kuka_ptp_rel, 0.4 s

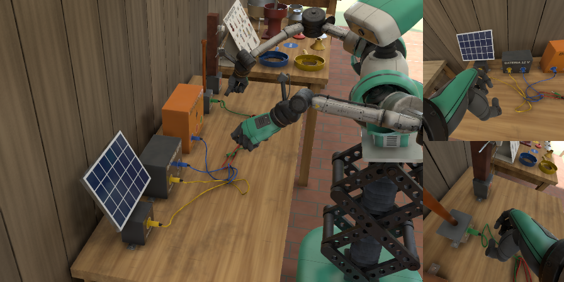R joints 110 37 -115 89 -109 82 -24, 611 -224 898, 38 21 -90, -3 -97 -24, 15, tips 17 26 106, 17 68 108, 6 43 75, -10 40 66, -22 39 60. L joints 63 120 -46 126 103 -47 50, 418 396 1076, 17 -39 -91, -91 -43 1, 15, tips 17 -26 107, 17 -68 107, 6 -43 74, -10 -40 66, -21 -39 60. Torso joints 231. Base. Camera 258 1546 1807, 20 -82 -53, -97 -23 0

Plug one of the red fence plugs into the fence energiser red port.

R: PTP_REL {A1 1.52, A2 3.12, A3 -0.63, A4 4.57, A5 -1.77, A6 -1.21, A7 -3.46}
R: GRIP(15.1)
L: PTP_REL {A1 0.10, A2 0.17, A3 0.00, A4 0.19, A5 0.05, A6 0.02, A7 0.05}
L: GRIP(14.7)
